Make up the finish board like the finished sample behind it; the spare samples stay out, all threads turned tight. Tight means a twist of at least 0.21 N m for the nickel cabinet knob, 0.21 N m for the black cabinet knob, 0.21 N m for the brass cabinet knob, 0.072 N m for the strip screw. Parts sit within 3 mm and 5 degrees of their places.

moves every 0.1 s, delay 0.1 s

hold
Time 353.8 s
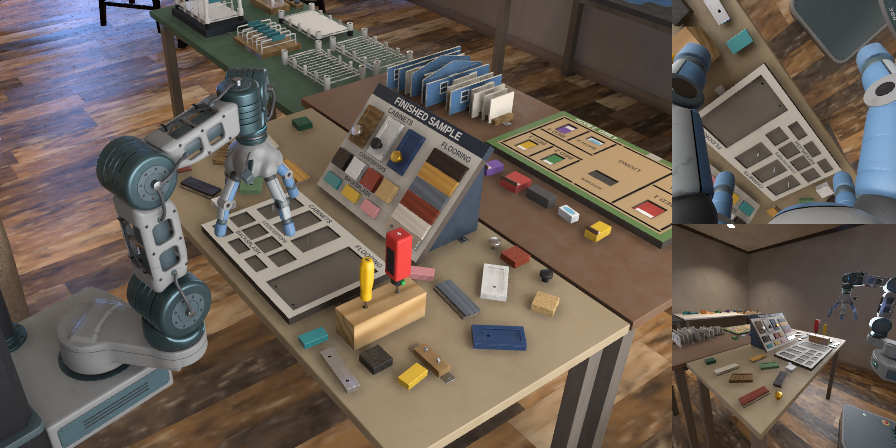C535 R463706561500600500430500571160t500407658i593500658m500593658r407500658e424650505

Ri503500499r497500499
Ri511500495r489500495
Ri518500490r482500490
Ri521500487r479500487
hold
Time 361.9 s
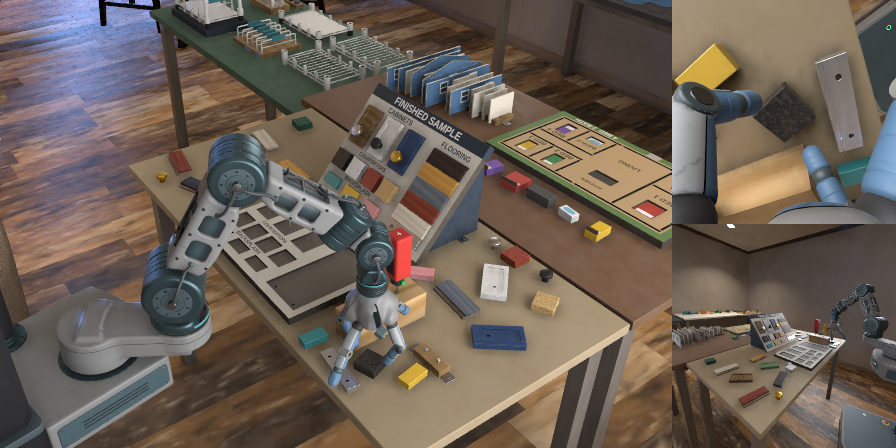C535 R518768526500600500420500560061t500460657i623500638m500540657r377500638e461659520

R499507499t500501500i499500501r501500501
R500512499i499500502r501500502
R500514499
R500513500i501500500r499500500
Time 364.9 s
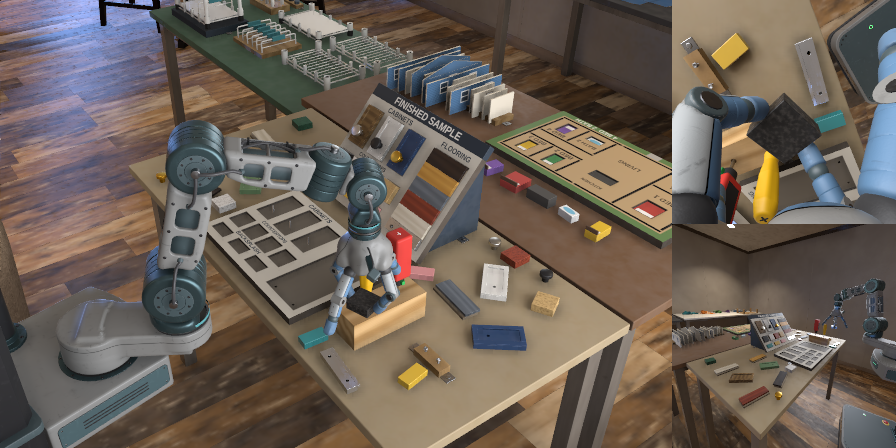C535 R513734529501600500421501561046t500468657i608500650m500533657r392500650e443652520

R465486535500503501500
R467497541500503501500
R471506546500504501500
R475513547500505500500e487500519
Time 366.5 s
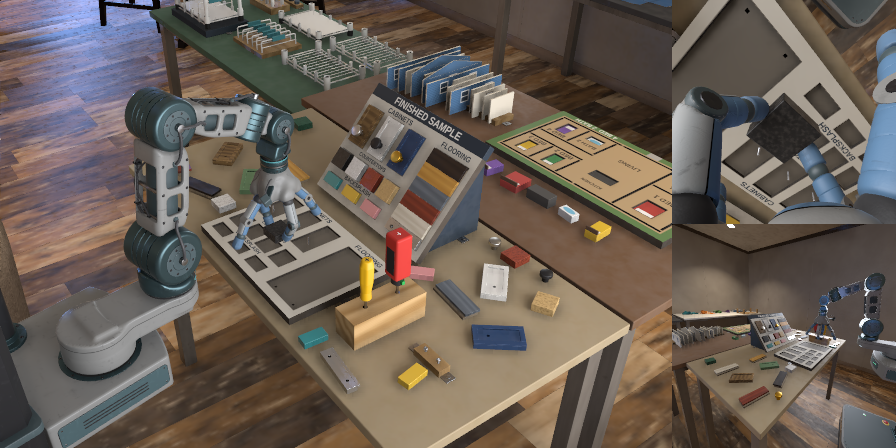C535 R467746602500600499439501579046t500468657i607500651m500533657r393500651e425651553

R475515545501503500500
R475515545
R475515546501501500500
R475515545
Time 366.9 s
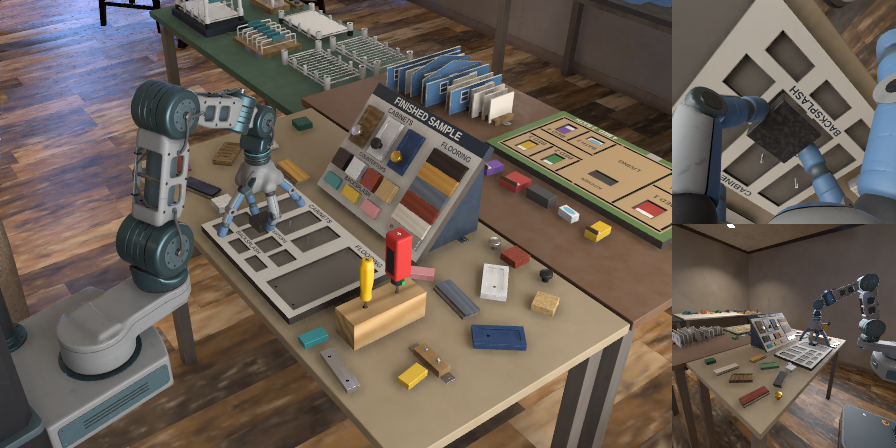C535 R456753621500600499443501582046t500468657i607500651m500533657r393500651e424654567

R475515545
R475515545
R477516541
R481518533
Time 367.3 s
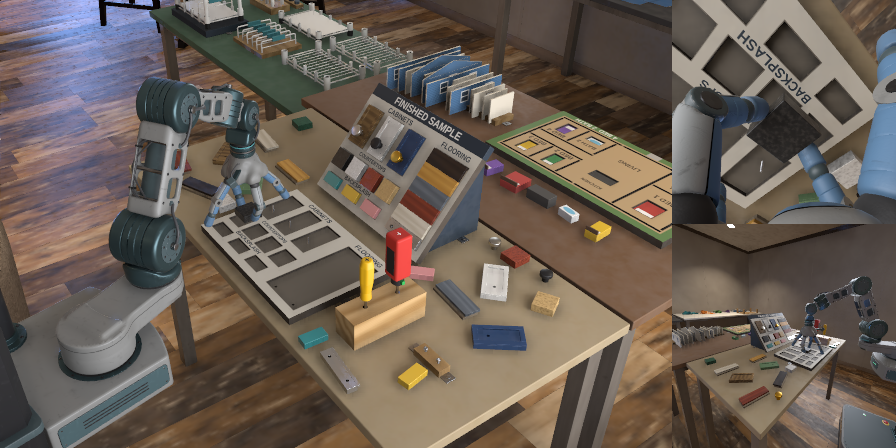C535 R445759641500600499443501582046t500468657i607500651m500533657r393500651e421660583

R488515522
R495507509
hold
hold
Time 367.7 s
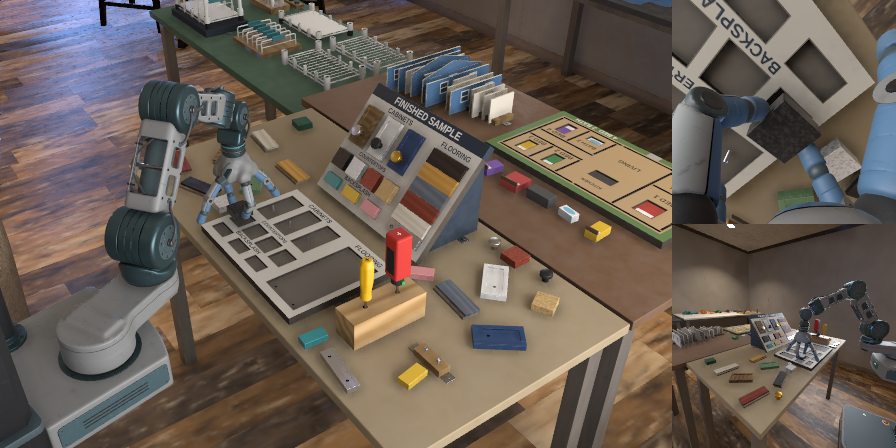C535 R439766651500600499443500582046t500468657i607500651m500533657r393500651e420665592

R500499500
R501500500
R503501500
R504504500498501501500
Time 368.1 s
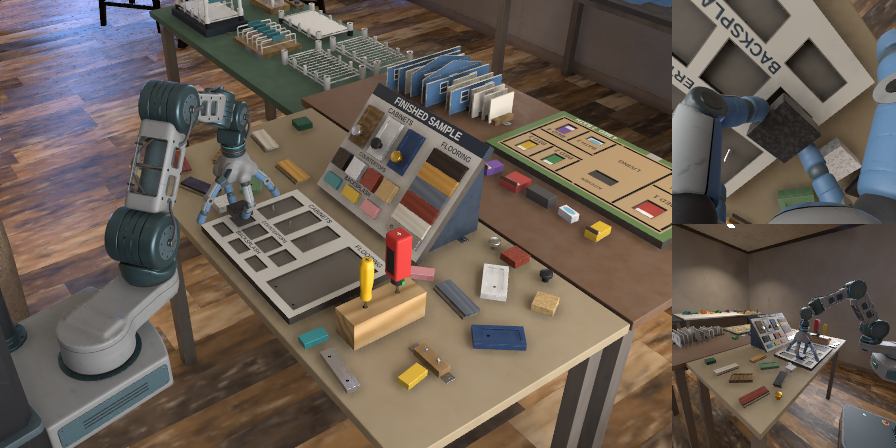C535 R439765651500600500443500582046t500468657i607500651m500533657r393500651e420665592

R503508501493501502500
R501510502492500502500
R500510502
R500506502499500500500
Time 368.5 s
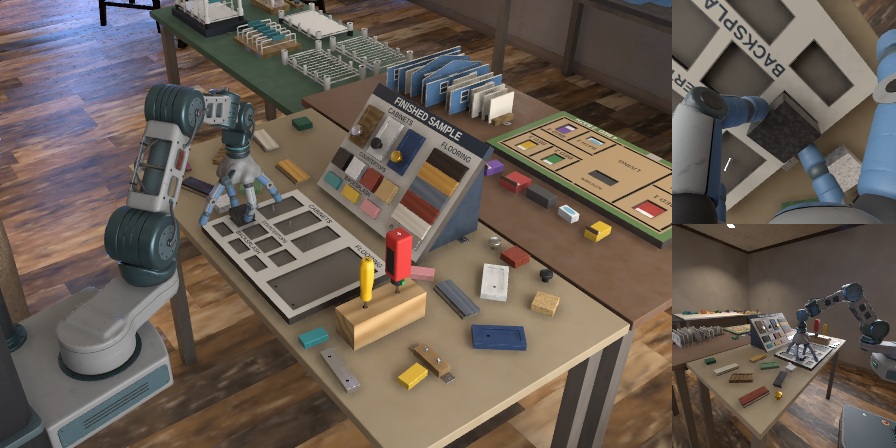C535 R441769651498600492444505582046t500468657i607500651m500533657r393500651e421669596

R501502503
R500501503502500499500
R499503499507500498500
R499503497508500498500
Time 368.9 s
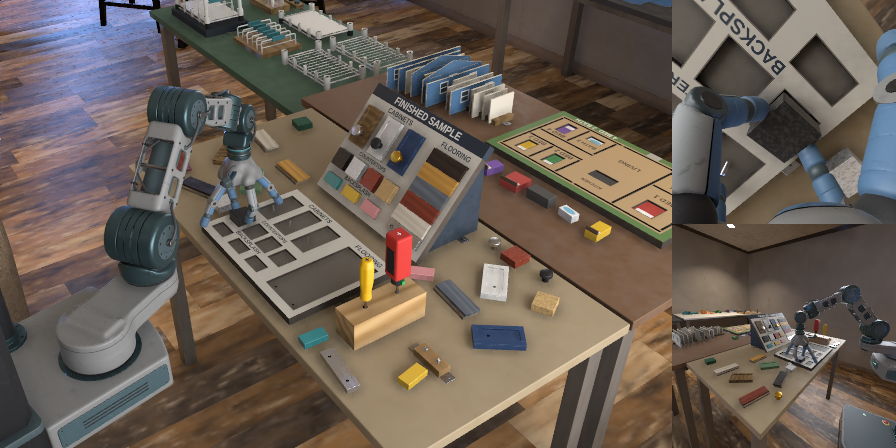C535 R441771652498600492444505582046t500468657i607500651m500533657r393500651e421671598

hold
R501500500501500500500
hold
hold
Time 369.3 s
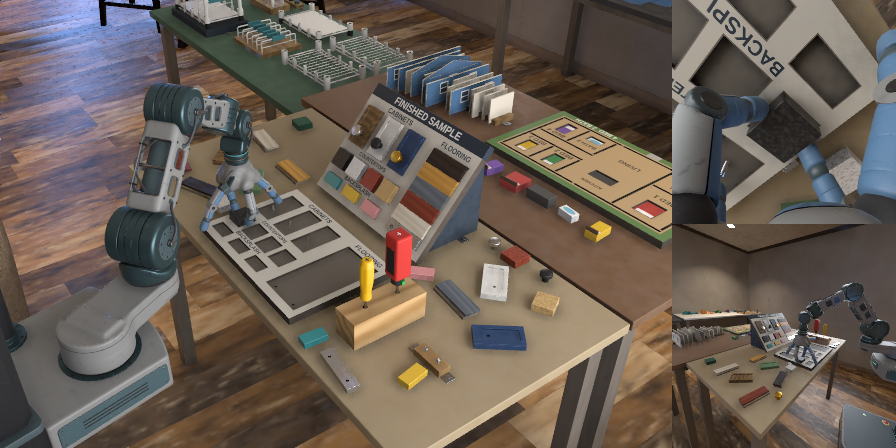C535 R440771652500600499444500583046t500468657i607500651m500533657r393500651e421668595

R500500500
Rt500503499m500496499
Rt500501500m500499500
Rt500499500m500501500
Rt500497500m500503500
hold
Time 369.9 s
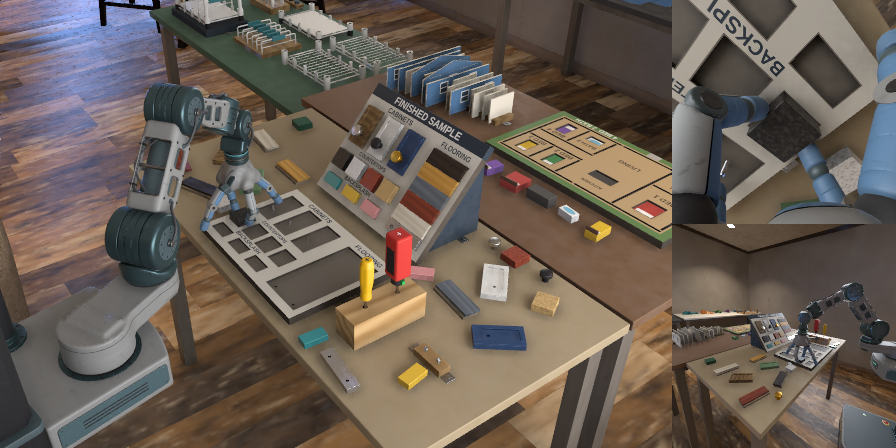C535 R440771652499600499444500583048t500467657i607500651m500534657r393500651e421668595

hold
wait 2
R500499500
R500492500
R498485503t500499500i506500496r494500496
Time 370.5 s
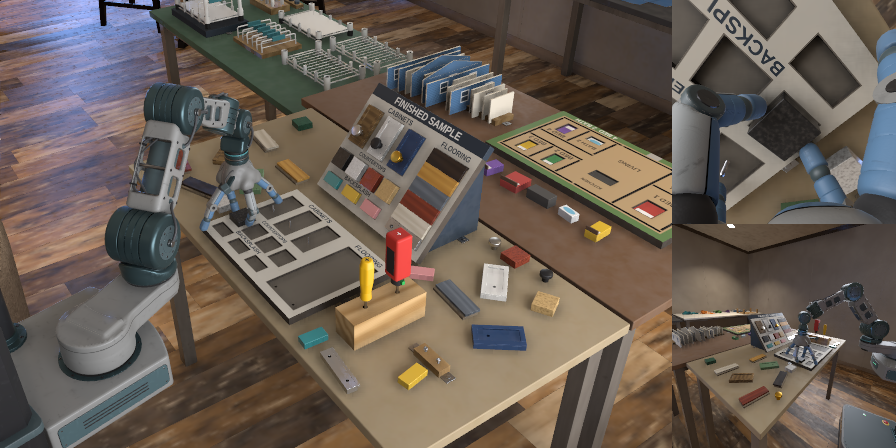C535 R440771652499600499444500583052t500465657i607500651m500536657r393500651e421668595

R490484515i511500492r489500492
R480487529501500499500t500499500i512500491r488500491
R472494540501500498500i510500493r490500493
R470500542502501498500i508500494r492500494
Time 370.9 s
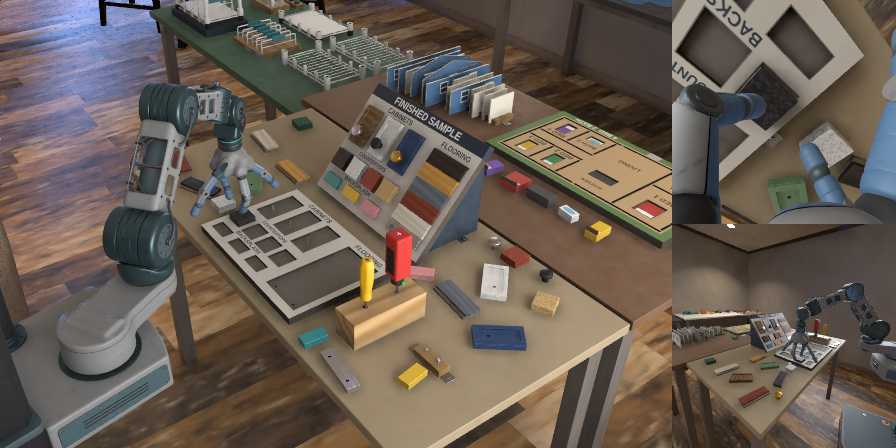C535 R435765660500600500444500583053t500464657i617500644m500536657r383500644e418668596

R475507535i505500496r495500496
R483510524501500499500i503500497r497500497
R492507512501500499500
hold
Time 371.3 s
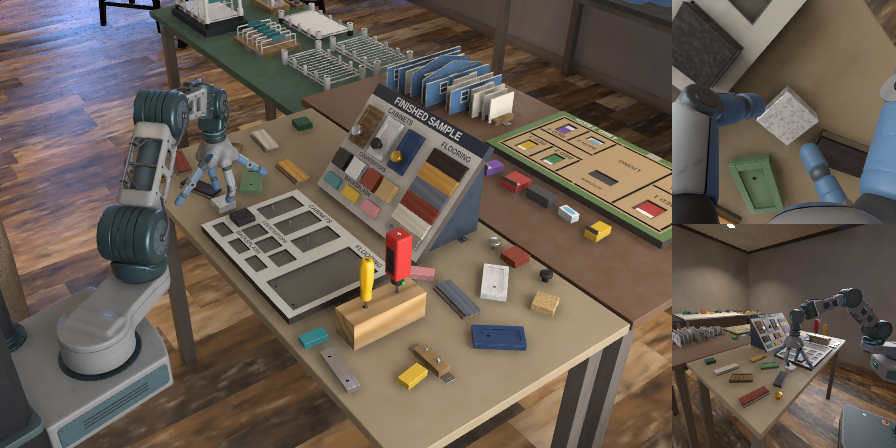C535 R425768673502600501444501583053t500464657i623500639m500536657r377500639e411676606

hold
hold
R500506501t500497500m500503500
R501512501500501500500
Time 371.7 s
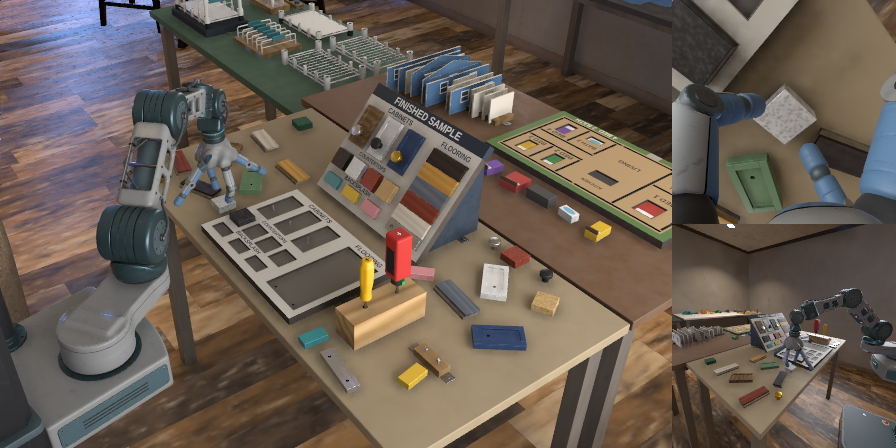C535 R425768674503600502444500583053t500464657i624500638m500536657r376500638e411677607

R501515501
R500513501
R500510500
R500507500
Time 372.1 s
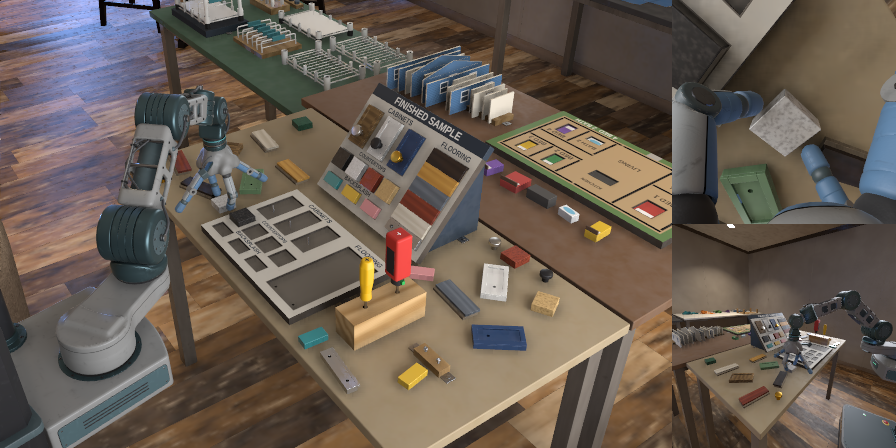C535 R425774674503600501445500584059t500461657i624500638m500539657r376500638e411679608

R500504499
hold
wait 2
Rt500511500m500489500
Rt500503499i499500500m500496499r501500500
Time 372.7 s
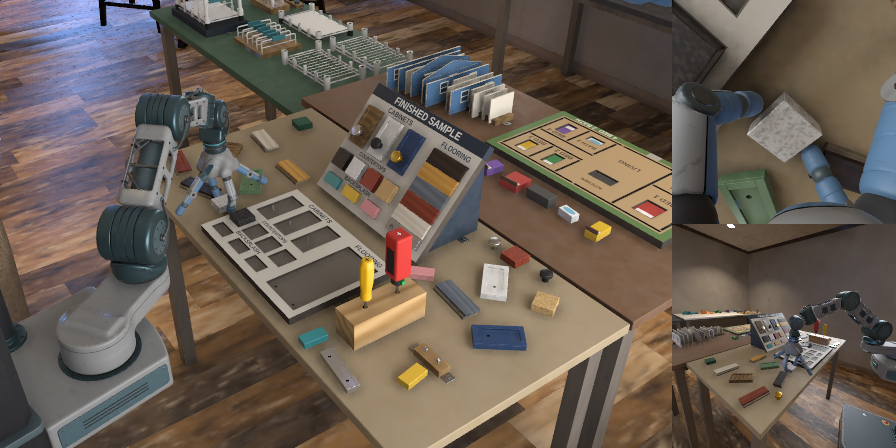C535 R425775674503600502445500584059t500461657i624500638m500539657r376500638e411680609

Rt500503500i500500499m500497500r500500499
Rt500501500m500499500
Rt500505499i498500502m500494499r502500502
Rt500505499
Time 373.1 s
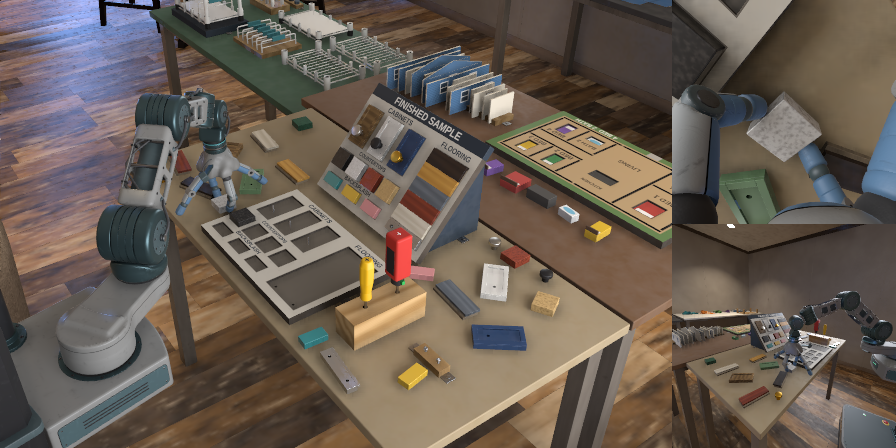C535 R425775674503600502445500584049t500466657i623500638m500534657r377500638e411680609

Ri496500504r504500504
Rt500504499i494500505m500495498r506500505
R500497500i493500505r507500505
R500492500i493500505r507500505
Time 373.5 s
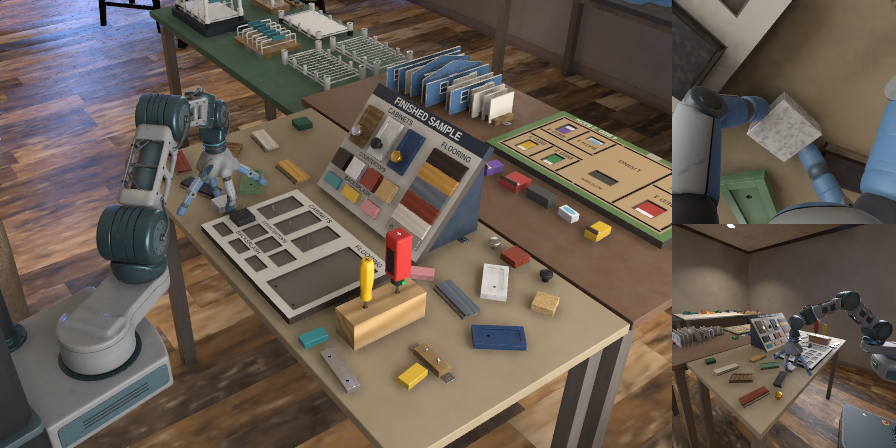C535 R425775674503600502445500584046t500468657i620500642m500533657r380500642e411680609

R502484498500502500500i493500505m500494498r507500505
R504476494500506500500
R507476489500511500500
R510483485500515500500i496500503r504500503
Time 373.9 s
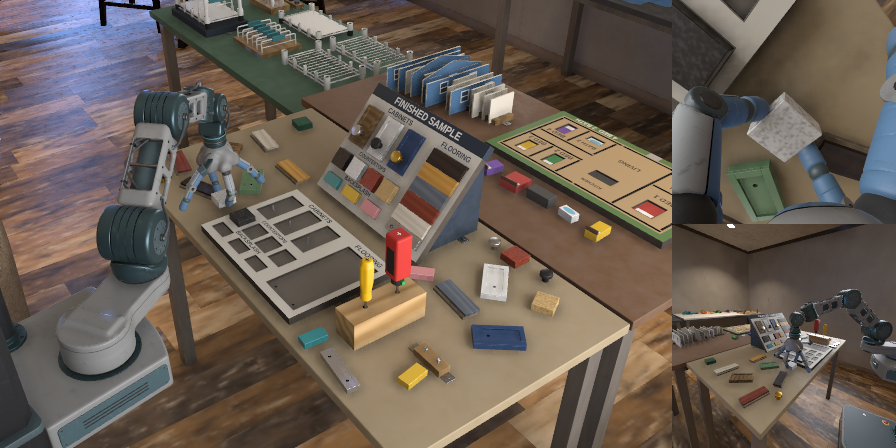C535 R426769673503600502449500586046t500468657i612500647m500533657r388500647e411677607

R511491484500518500500
R511495484500519500500
R509496485500518500500
R509496486499518500500
